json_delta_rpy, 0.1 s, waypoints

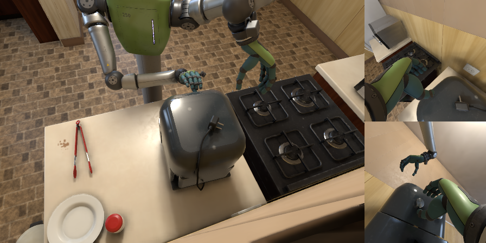R 418 292 233, 95 31 0, 0 -1 100, 50, tips 15 14 124, 21 79 125, 4 79 125, -12 80 122, -28 82 110. L 542 433 426, 39 -7 -92, 2 -100 8, 61, tips 15 -9 125, 21 -85 125, 4 -84 125, -13 -85 122, -28 -87 109. Camera 954 230 876, -52 1 -86, -8 100 6

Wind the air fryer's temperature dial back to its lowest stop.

{"right": {"position": {"x": 7.8, "y": 2.6, "z": -2.0}, "rotation": {"roll": -0.5, "pitch": 0.2, "yaw": 0.6}, "grip": 0.42, "thumb": {"thumb_x": 0.0, "thumb_y": 6.0, "thumb_z": 0.0}, "index": {"index_x": 0.0, "index_y": -5.0, "index_z": 0.0}, "middle": {"middle_x": 0.0, "middle_y": -5.0, "middle_z": 0.0}, "ring": {"ring_x": 0.0, "ring_y": -5.0, "ring_z": 0.0}, "little": {"little_x": 0.0, "little_y": -4.0, "little_z": 0.0}}, "left": {"position": {"x": -1.2, "y": 0.0, "z": 0.1}, "rotation": {"roll": -0.5, "pitch": -0.1, "yaw": 0.8}, "thumb": {"thumb_x": 0.5, "thumb_y": -0.5, "thumb_z": -0.2}, "index": {"index_x": 0.0, "index_y": -0.1, "index_z": 0.2}, "middle": {"middle_x": 0.0, "middle_y": 0.7, "middle_z": 0.0}, "ring": {"ring_x": 0.2, "ring_y": -0.5, "ring_z": 0.0}, "little": {"little_x": 0.1, "little_y": -0.2, "little_z": 0.0}}}
